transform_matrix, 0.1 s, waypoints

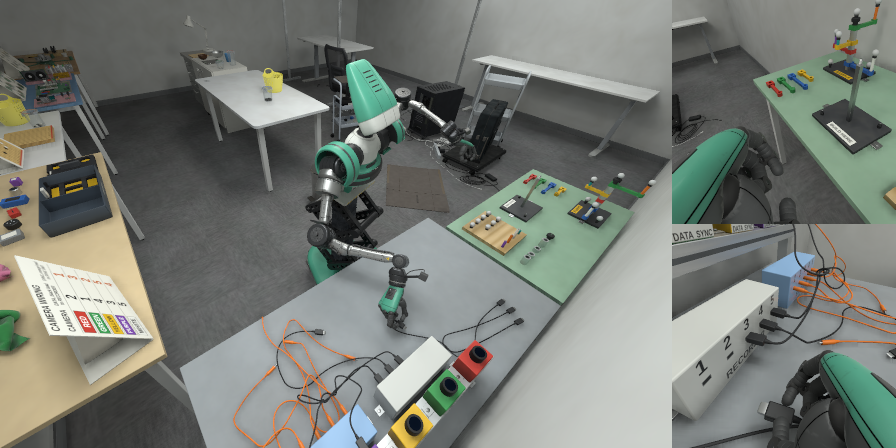R 575 -500 829, 50 -8 -86, -17 -99 0, 6, tips 18 32 107, 18 60 109, 6 45 63, -10 43 56, -22 42 51. L 440 470 991, 44 -20 -88, -42 -91 -1, 14, tips 17 -27 107, 17 -68 108, 6 -43 74, -10 -40 66, -21 -39 59. Base. Camera 678 -1036 1748, -44 59 -68, 79 61 2
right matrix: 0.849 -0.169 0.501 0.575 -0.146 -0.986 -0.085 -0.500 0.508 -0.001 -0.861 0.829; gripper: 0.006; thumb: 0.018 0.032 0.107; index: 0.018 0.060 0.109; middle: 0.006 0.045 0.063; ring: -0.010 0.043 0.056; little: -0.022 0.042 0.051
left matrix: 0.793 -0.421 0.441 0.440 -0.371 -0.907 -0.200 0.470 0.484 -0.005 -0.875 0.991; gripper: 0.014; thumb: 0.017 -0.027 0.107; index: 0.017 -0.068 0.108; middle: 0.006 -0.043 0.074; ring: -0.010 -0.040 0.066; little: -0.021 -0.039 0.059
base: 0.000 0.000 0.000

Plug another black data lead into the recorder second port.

right matrix: 0.816 -0.321 0.481 0.578 -0.277 -0.947 -0.162 -0.531 0.508 -0.001 -0.862 0.822; gripper: 0.000; thumb: 0.018 0.035 0.105; index: 0.019 0.054 0.106; middle: 0.006 0.044 0.064; little: -0.021 0.042 0.051
left matrix: 0.793 -0.421 0.440 0.440 -0.371 -0.907 -0.200 0.470 0.484 -0.005 -0.875 0.990; thumb: 0.016 -0.027 0.106; middle: 0.006 -0.044 0.073
base: 0.000 0.001 0.000
